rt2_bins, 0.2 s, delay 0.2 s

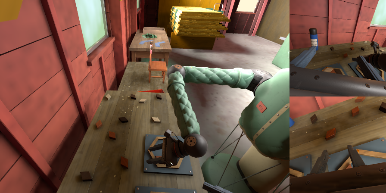R 805 200 69, 79 -16 -59, -20 -98 0, 52. L 698 445 239, 85 -51 -11, -52 -84 -12, 110. Base. Camera 857 552 657, -4 -81 -59, -100 3 3

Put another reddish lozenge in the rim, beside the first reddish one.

0 159 128 123 128 129 112 135 128 128 128 128 128 128 0 128 128 128
